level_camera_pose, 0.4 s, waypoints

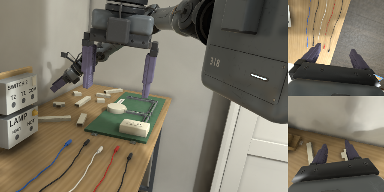R -381 353 1134, -71 69 -15, -20 0 98, 56. L -35 117 427, -2 100 2, 99 2 -11, 94. Base. Camera 451, 3 29 96, 99 -12 0
R405588534429569485480500598056 L491529357498600502599502489094 B500500500

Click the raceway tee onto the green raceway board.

R404598543422561486482500598056
